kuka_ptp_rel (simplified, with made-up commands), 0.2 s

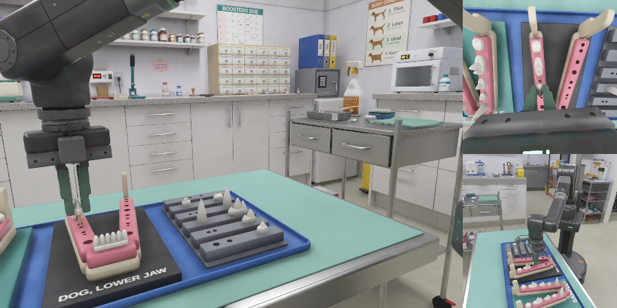R joints -3 66 47 0 67 -131, 748 -30 93, 0 0 -100, -72 -69 0, 12. Torso joints 401. Base. Camera 422 377 269, 18 -96 -21, -98 -18 -2

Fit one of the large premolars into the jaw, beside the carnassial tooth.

PTP_REL {A1 0.01, A2 0.38, A3 0.08, A4 0.00, A5 -0.46, A6 0.00}
GRIP(0.0)
